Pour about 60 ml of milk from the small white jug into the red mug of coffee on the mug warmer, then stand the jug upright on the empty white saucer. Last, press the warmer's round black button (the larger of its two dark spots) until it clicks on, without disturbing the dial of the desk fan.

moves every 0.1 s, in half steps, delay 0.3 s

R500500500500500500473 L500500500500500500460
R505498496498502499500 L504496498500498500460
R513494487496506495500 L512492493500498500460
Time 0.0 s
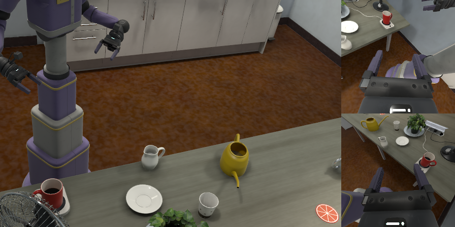C538 R408747572587538468469492405068e357704636 L464743641465539415406488533068e429715699

R528490471492512490500 L527486484501496498460
R546484454487518487500 L544478471502490497471
R558478442486524484500 L559468460502486497500
R563474436487528482500 L569462452502486497500
R563470436489530481500 L575460450502484497500
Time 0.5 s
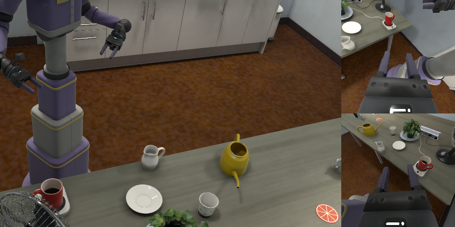C538 R414745566586530458460488409041e363708635 L470740637469540414405489529023e433716697

R563466436491532480500e561524479 L577460450502484497500
R563462436495534482500e546518470 L576458449503484495500
R563462438497534482500e545516467 L573458449503482495500
R568460442502534482500 L572458451502482497500
R574454443505534484500e515510424 L575456450502482497500
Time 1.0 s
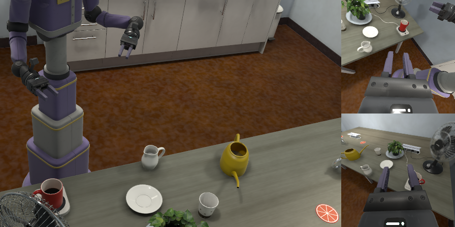C538 R432737547574511433434490426041e378715629 L491730623483544412401491515022e448717686

R576448451509532487500e497502394 L576456449503484495500
R575450460514530490500e530498405 L574458448503484495500
R579456473522524495500 L573458449503482495500
R585450486524518499500 L575458453503482495500
R585444500524514503500 L575458453503482495500
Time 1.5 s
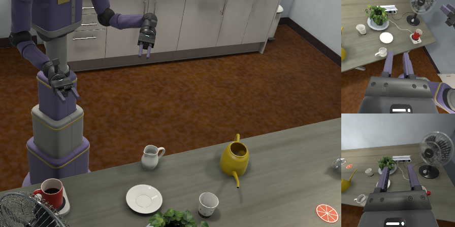C538 R454724532551507414414505450041e386717609 L513718608498547412400495499022e465711673

R582440512525508509500e606472480 L572456454502482497500
R578434524526502512500 L566460457502484497500
R571430534525500516500 L557466463503486495500
R556432538520498520500 L541474474502490497500
R542436541518494521500 L521482485501494498500
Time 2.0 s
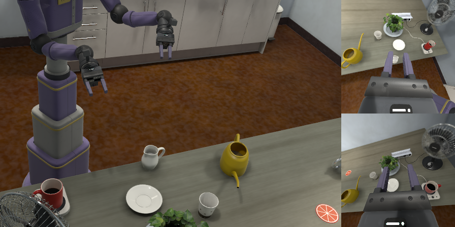C538 R478709532539531413408511462041e412712601 L534707594513549414401498483022e479697661

R528450534513494518500 L507490493501496498500
R512468522507496512500
R501482513503498507500
hold
hold
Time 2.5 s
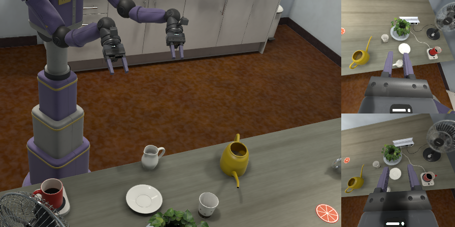C538 R490695541536549421409501459041e429701600 L541703589519550416402500478022e483689657

hold
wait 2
L493496503
R494498501 L491496503
R492498502 L490496505
hold
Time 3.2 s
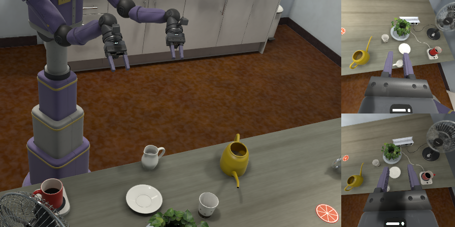C538 R490694542535550421409500459041e430700600 L541703589519550416402500478022e483689657

hold
R497498501
hold
R496500502 L494500501
R496504502e503500492 L494504501e503498495
R496512500e504508491 L494510501e503504492
R496518500e504514493 L494516501e503512492
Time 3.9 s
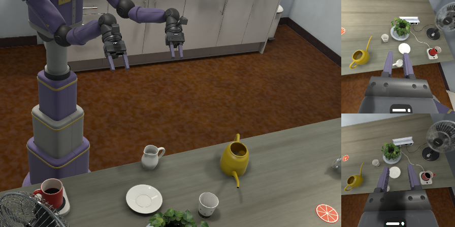C538 R489694542535550421409500459041e429701600 L541703589519550416402500478022e482690657

R497524501e505520496 L494522501e503518495
R496530502e505526496 L495528504e503524495
R496534502e505532496 L495534504e503530495
R494540501e505536496 L494540501e503534495
R496546500e504538498 L494546501e502536494
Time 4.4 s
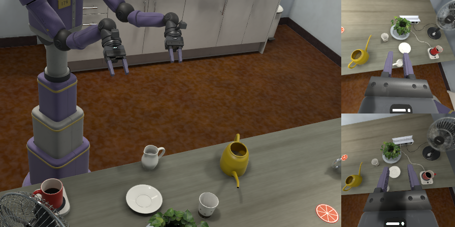C538 R489700542535550421409500459041e429707600 L541709590519550416402500478022e482696656

R497550501e503538499 L494548501e502536494
R496546502e504538498 L494544501e503534495
R496542502e505536496 L495542504e505534496
R494538501e505534496 L495538504e505534496
R494536501e506534494 L494536501e505532496
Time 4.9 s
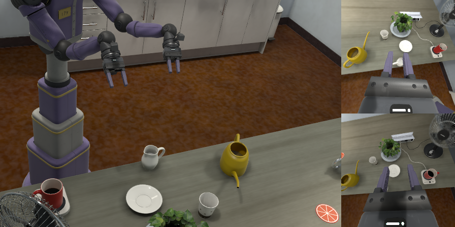C538 R489714542535550421409500459041e429719600 L541723589519550416402500478022e481709655

R497536501e506534494 L494534501e505532496
R497538501e506534494 L496536502e503532495
R497536501e506534494 L496536502e503532495
R496538502e505534496 L494538501e505534496
R496538502e507534497 L494536501e505534496
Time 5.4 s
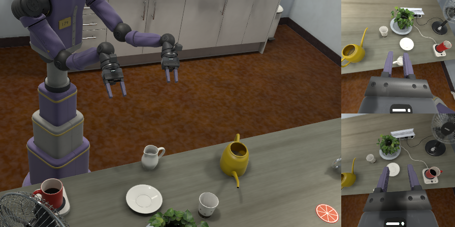C538 R489725542535550421409500459041e429731600 L541734590519550416402500478022e481720655

R497536501e507534497 L494534501e505534496
R496534500e506534494 L494534501e505534496
R494540501e505536496 L494540501e503536495
R496540502e505536496 L494540501e503536495
R497538501e506534494 L496536502e505534496
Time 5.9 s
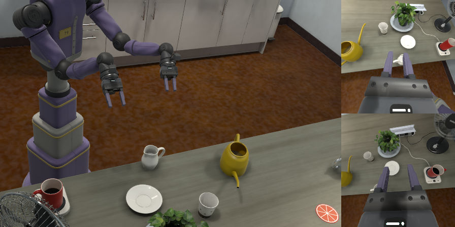C538 R489736542535550421409500459041e429742600 L541745589519550416402500478022e481732654

R497536501e506534494 L496536502e505534496
R497536501e508536495 L496536502e505536496
R497540501e507538497 L496540502e505538496
R496540502e505538496 L496540502e505538496
R496538502e506536494 L494536501e503536495
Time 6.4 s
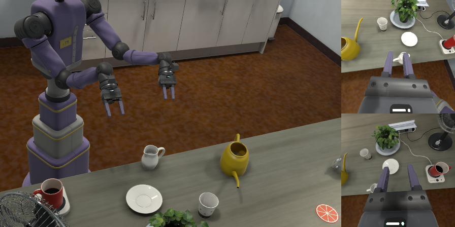C538 R489747541535550421409500459041e429754599 L541756589519550416402500478022e481744654

R497540501e505536496 L494538501e503536495
R497538501e507536497 L496538502e505536496
R497536501502500501500e508536495 L496536502e505536496
R497538501e506538494 L496538502e505538496
R494540501e505540496 L496540502e505538496
